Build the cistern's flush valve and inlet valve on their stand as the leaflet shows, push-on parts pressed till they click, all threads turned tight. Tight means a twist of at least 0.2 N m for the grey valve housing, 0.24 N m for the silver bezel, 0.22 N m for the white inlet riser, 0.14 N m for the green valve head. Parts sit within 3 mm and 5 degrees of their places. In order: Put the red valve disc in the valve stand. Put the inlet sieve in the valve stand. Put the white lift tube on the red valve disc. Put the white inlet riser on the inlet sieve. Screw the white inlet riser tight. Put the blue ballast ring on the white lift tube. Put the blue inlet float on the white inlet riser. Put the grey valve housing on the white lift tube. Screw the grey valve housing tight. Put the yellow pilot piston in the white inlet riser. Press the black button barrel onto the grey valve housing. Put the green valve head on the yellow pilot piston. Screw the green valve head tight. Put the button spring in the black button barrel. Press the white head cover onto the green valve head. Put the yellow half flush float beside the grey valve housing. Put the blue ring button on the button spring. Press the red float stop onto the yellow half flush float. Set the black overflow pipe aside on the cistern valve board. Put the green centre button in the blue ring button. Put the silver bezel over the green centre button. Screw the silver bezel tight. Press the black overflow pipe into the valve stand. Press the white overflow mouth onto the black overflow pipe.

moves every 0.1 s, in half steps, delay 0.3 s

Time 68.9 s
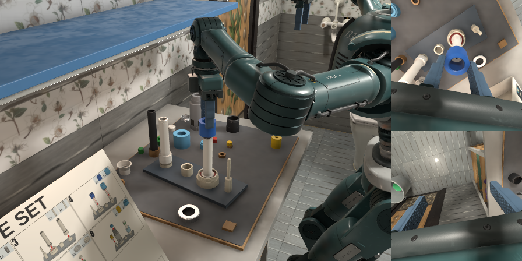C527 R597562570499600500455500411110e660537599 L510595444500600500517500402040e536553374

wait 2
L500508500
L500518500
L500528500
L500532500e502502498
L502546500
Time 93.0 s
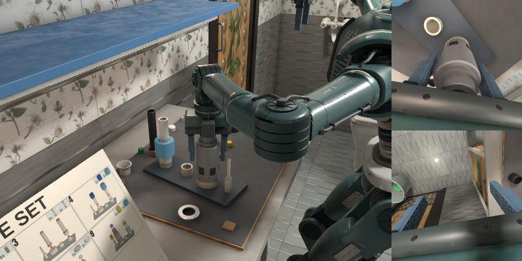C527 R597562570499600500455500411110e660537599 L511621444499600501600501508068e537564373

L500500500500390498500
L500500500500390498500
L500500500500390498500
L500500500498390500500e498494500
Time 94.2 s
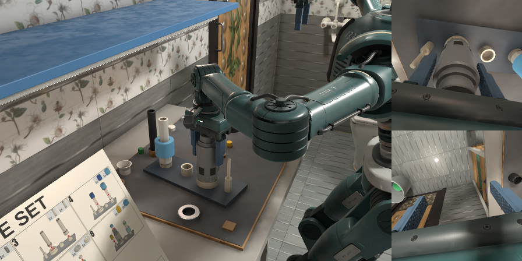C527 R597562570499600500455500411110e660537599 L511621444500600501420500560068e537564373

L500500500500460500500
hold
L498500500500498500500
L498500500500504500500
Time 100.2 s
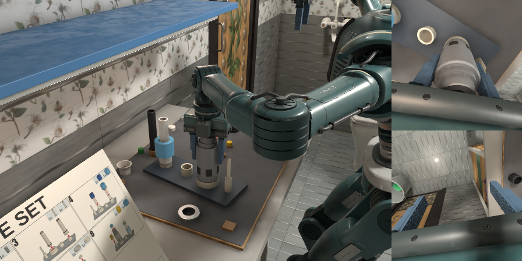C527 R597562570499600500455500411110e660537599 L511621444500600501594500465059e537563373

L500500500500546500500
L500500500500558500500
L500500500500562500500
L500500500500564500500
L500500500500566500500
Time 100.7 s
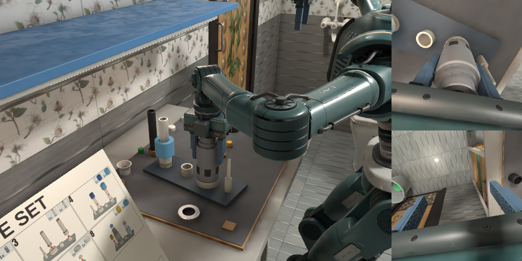C527 R597562570499600500455500411110e660537599 L511622444500600501587500450059e537563373

L500500500502572500500
L500500500502580500500e500492500
L500500500502580500500
L500500500502578500500
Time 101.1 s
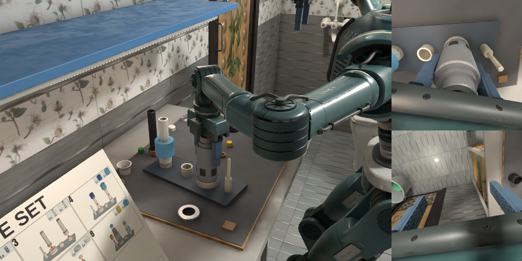C527 R597562570499600500455500411110e660537599 L511622444500600501555500416059e537564373

L500500500502574500500
L500500500502568500500
L500500500502562500500
L500500500500560500500
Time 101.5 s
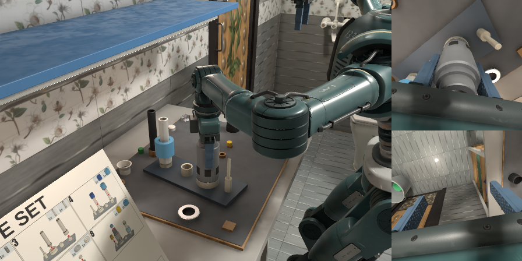C527 R597562571499600500455500411110e660537599 L511622444500600500501500400059e537563373

L500500500500552500500
L500500500502540500500
L500500500502526500500
hold
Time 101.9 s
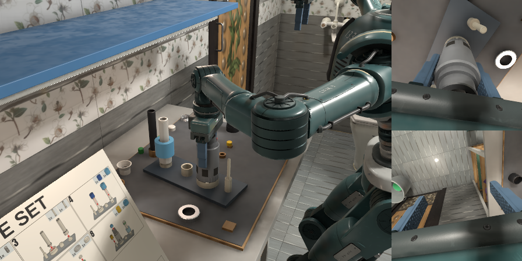C527 R597562571499600500455500411110e660537599 L511622444500600500458500409058e537563373

hold
L500502500502506500510
L500502500502504500509
hold
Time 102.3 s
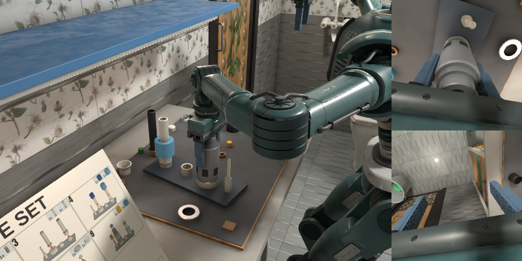C527 R597562570499600500455500411110e660537599 L511622445500600500444500417059e537563374

hold
L498498502500502500500
L481498512
L462496525
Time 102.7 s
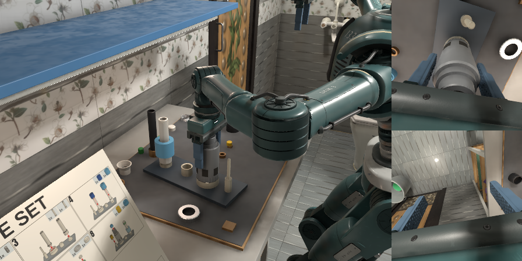C527 R597562570499600500455500411110e660537599 L510622444500600501443501418068e537563373

L449496536
L447496542500500502463e468498547
L462500553504500506500e470496549
L485504563507500509500
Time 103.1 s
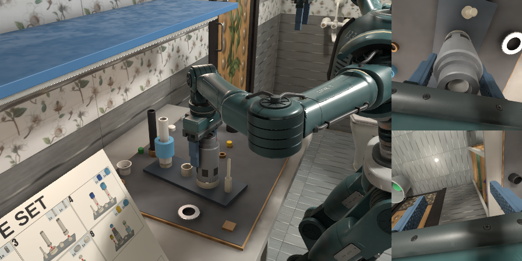C527 R597562570499600500455500411110e660537599 L507621447500600501442501418068e534564376

L512512577511500517500
L533520586516500523500
L551524586518500527500
L561526583520500528500
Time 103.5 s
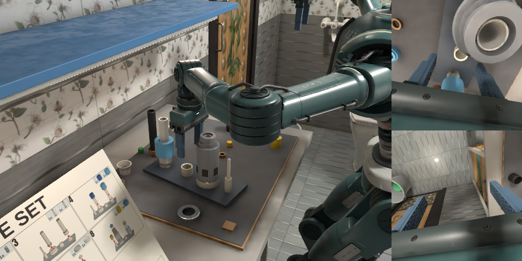C527 R597562570499600500455500411110e660537599 L499621458497600503442501418068e528564386

L567528581522500528500
L568526579522500528500
L570524577520500526500
L568522573516500523500
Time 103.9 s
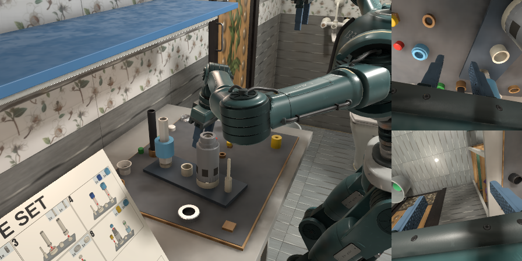C527 R597562570499600500455500411110e660537599 L508626476478596515442500418040e525568392

L555518556511500517500
L537512539507500509500
L520506519504500504500
hold
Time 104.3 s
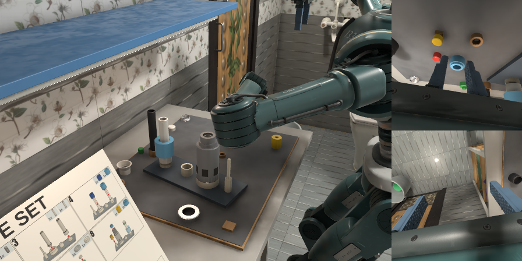C527 R597562570499600500455500411110e660537599 L522631491463589528442501419031e523576405

L500502500
hold
L500502500
L500516500
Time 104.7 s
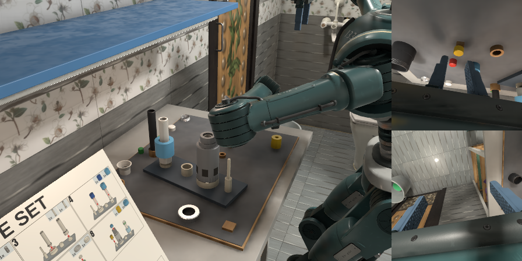C527 R597562570499600500455500411110e660537599 L529633498457585532442501419031e522580411

L500530502498500500482
L500524502
L500508500
hold
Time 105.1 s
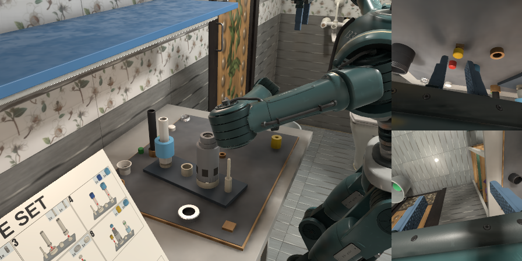C527 R597562570499600500455500411110e660537599 L529635498457585532442501419030e522580411

hold
L500502500500500500494
hold
hold
L500480500
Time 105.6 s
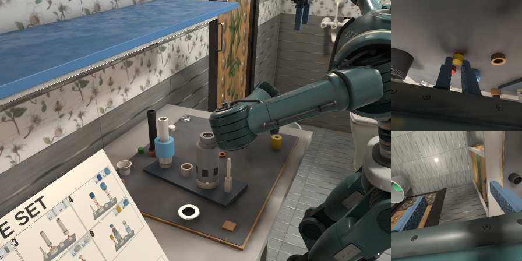C527 R597562570499600500455500411110e660537599 L529637498457585531442500419017e523582412

L498458500
L492436499
L486426495
L475422492
L469428486
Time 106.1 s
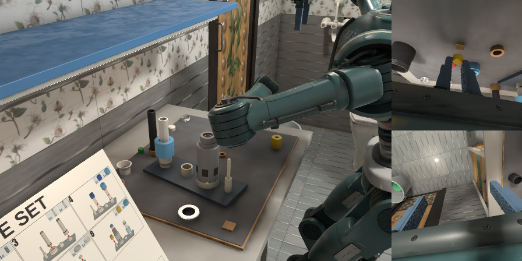C527 R597562570499600500455500411110e660537599 L528632498457585531442501419017e522580412

L458432477
L447434468
L439440459
L434446449
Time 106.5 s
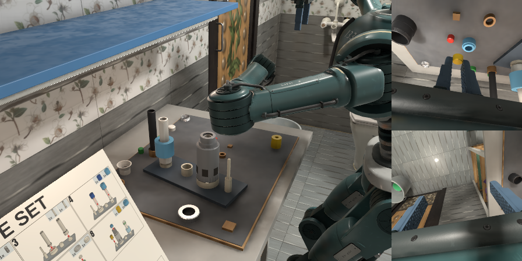C527 R597562570499600500455500411110e660537599 L523616495457585531442500419017e521571408

L429454443
L425464440
L421472442
L417480444
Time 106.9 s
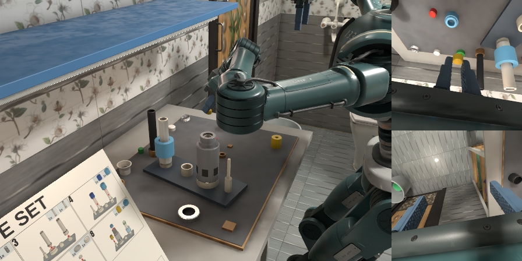C527 R597562570499600500455500411110e660537599 L510603486457585531442500419017e524564396

L416486450
L418490456e512492477
L435496467
L454498476
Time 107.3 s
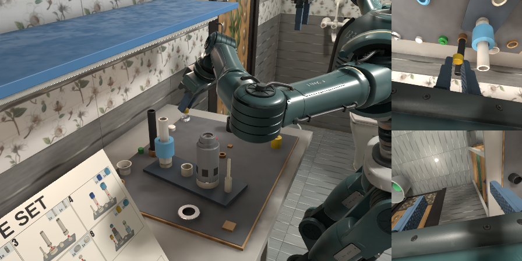C527 R597562570499600500455500411110e660537599 L493598474457585531442500419017e529561384

L477500488
hold
L500500500
hold
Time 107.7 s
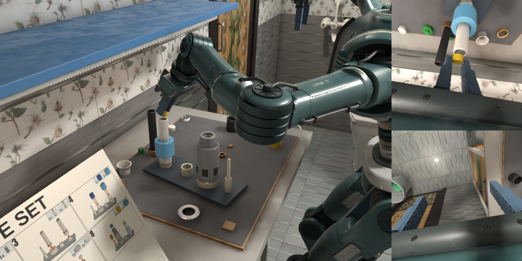C527 R597562570499600500455500411110e660537599 L480597467457585531442500419017e531560381

hold
L500508502
L500514502
L500518502
L500516500
hold
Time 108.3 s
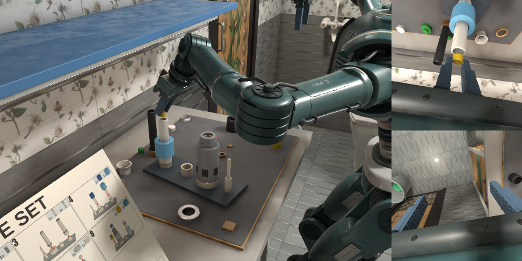C527 R597562570499600500455500411110e660537599 L480597467457585531442500419017e531560381

L500506500
hold
hold
L500502500
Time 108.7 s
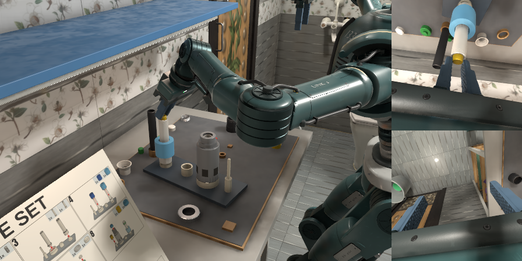C527 R597562570499600500455500411110e660537599 L480600467456584531442500419017e531561381

L500500500500500498510
L500500500500500498505
hold
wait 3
L500498500
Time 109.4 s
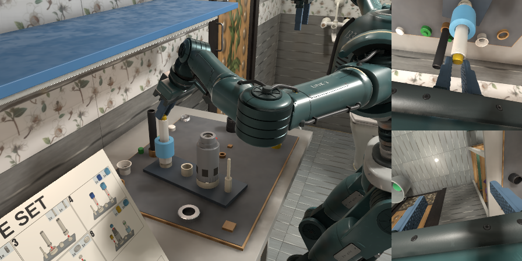C527 R597562570499600500455500411110e660537599 L480600467457585531442500419021e531561381

L498488500
L498480502
L498484502
hold
hold
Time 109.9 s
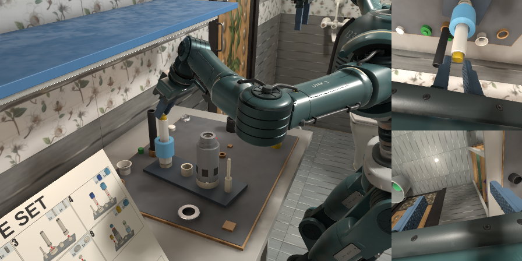C527 R597562570499600500455500411110e660537599 L479598467457585531442500419022e531561381

L500500500500500500491
hold
hold
hold
L500502500
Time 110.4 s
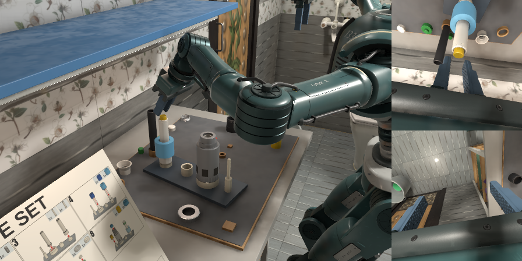C527 R597562570499600500455500411110e660537599 L479597468457585531442500419021e531560381

L500510500
L500518500
L500522498
L500528498
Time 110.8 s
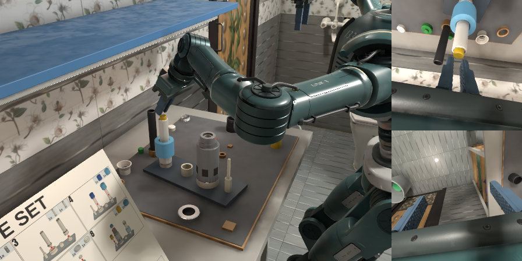C527 R597562570499600500455500411110e660537599 L479597468457585531442500419013e531560381

L500536498
L500540498
L500534498
hold
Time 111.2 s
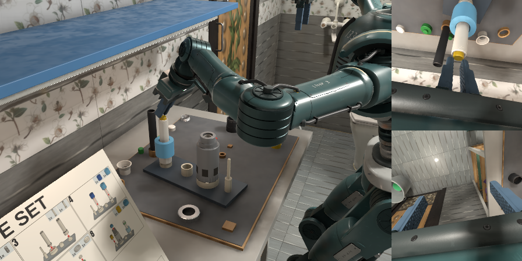C527 R598562570499600500455500411110e660537599 L479599468456584532442500419013e531561381

hold
L500514498
L502502498
L513496491
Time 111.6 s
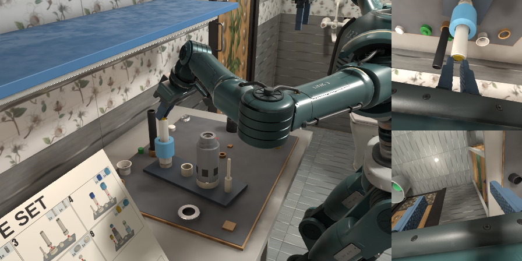C527 R598562570499600500455500411110e660537599 L479600468455583532442500419013e532562380

L527494486500500498540
L538496493500498498540
L545504512496500496540
L555516538493500492535
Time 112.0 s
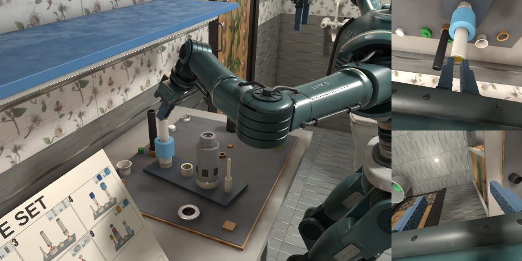C527 R597562571499600500455500411110e660537599 L481600467457585531442500419013e532562380

L565526557493500489500
L567534567491500487500e463502565
L564536573489500485500e460500579
L560534577487500483500
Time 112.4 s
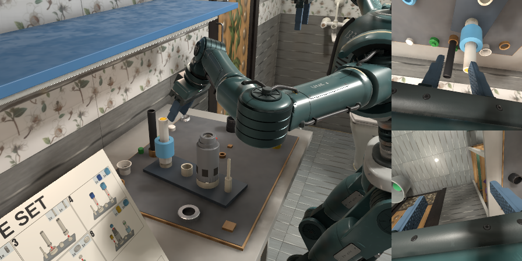C527 R597562570499600500455500411110e660537599 L492602471460587529442501418048e531562381

L560536577486500481500
L560538577486500479500
L560536575486500479500
L560536575486500481500
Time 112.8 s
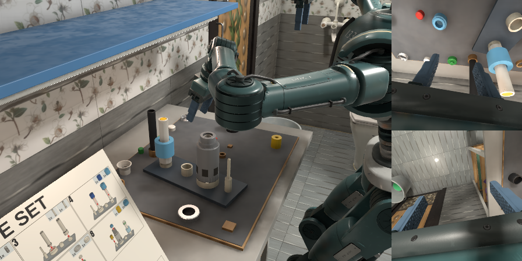C527 R597562570499600501455500411110e660537599 L505609487471593521442500418060e523562397

L560536577488500481500
L558536578489500483500
L556534578489500485500
L556534576491502485500
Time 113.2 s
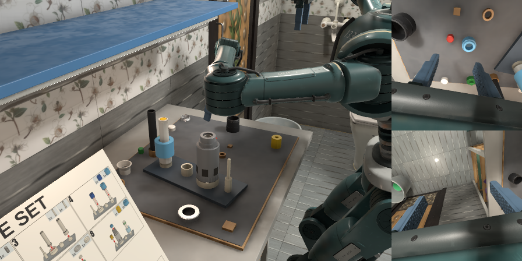C527 R597562570499600501455500411110e660537599 L518617503485598511442500418060e519565419

L552530572493500487500
L541524559495500492500
L527516542498500496500
L514508521
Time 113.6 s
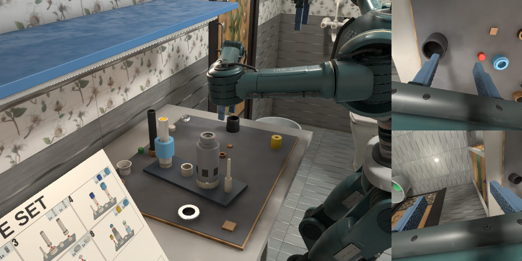C527 R597562570499600500455500411110e660537599 L531625519497600503442500418060e521569441

hold
hold
hold
L500518498
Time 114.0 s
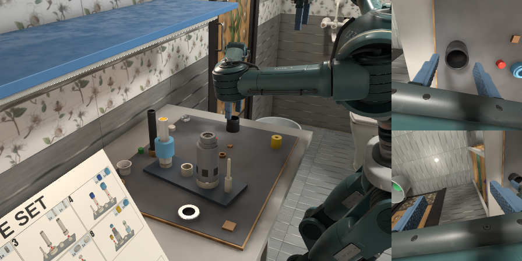C527 R597562570499600500455500411110e660537599 L536627527500600501442500418060e525571452

L500536498500500498500
L500544498
L500536500
L500522500
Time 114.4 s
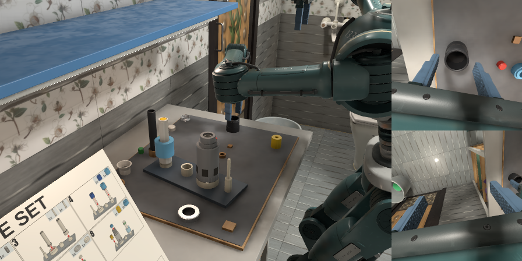C527 R597562570499600500455500411110e660537599 L536630527500600501442501418060e525572452

hold
hold
L500500500500500500473
hold
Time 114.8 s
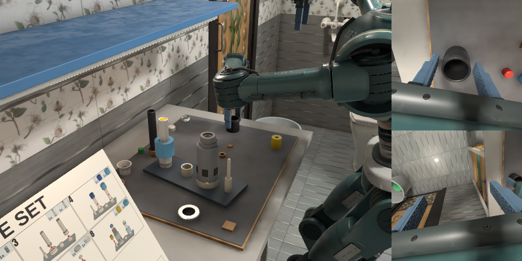C527 R597562570499600500455500411110e660537599 L536636527501600501442501418060e526576451

hold
hold
hold
hold
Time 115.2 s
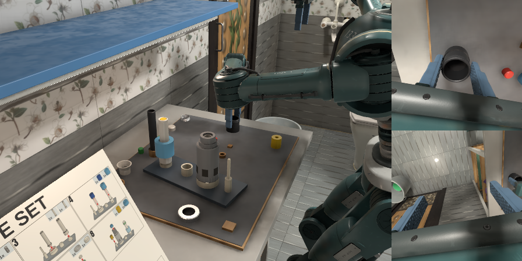C527 R597562570499600500455500411110e660537599 L536636527501600501442501418044e526576451

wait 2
L500478500
L500454498
L495436490
L492430479
L489428465
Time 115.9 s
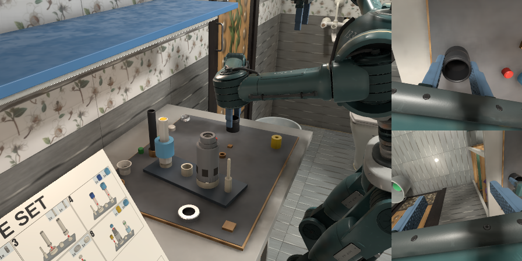C527 R597562570499600500455500411110e660537599 L536635527501600501442501418043e526575451

L484432451
L479440437
L476444428
L475452418
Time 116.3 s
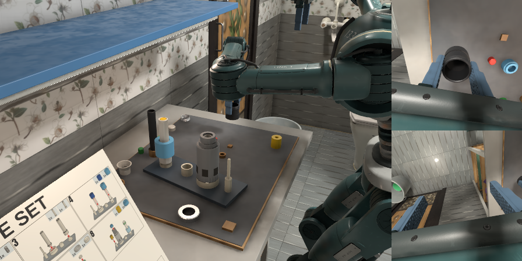C527 R597562570499600500455500411110e660537599 L534620522500600501442501418043e523568447

L473458412
L472464406
L472468404
L472472404
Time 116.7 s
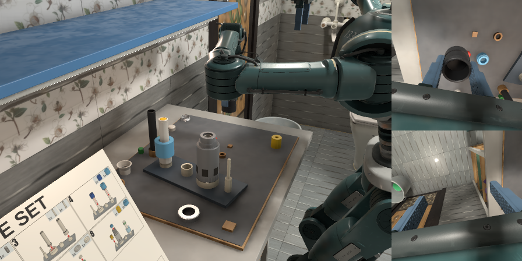C527 R597562570499600500455500411110e660537599 L529608507500600501442501418043e519562432

L472474404
L470478404
L470480402
L472482400498500500500
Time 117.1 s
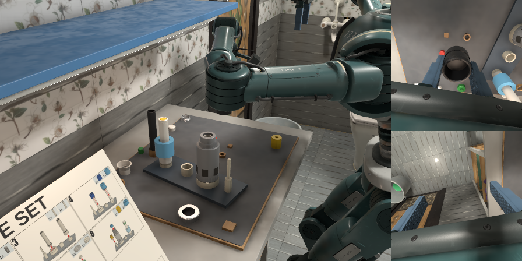C527 R597562570499600500455500411110e660537599 L523601487500600501442501418043e519560412

L472482402
L472486404
L475492412
L480498429
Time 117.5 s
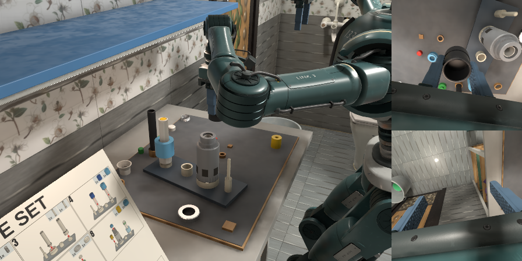C527 R597562570499600500455500411110e660537599 L517597466500600501442501418043e525559392

L486502451
L492502475
hold
hold
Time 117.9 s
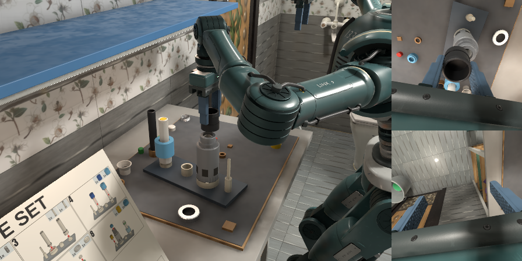C527 R597562570499600500455500411110e660537599 L512595448500600501442501418043e533559378

hold
hold
L498510500
L498520500
L500526500
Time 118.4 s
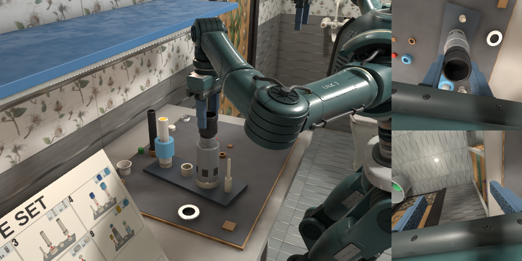C527 R597562570499600500455500411110e660537599 L511595444500600500442500418043e535559375

L502526500
L502528500
L502530498
L502534498e504500494
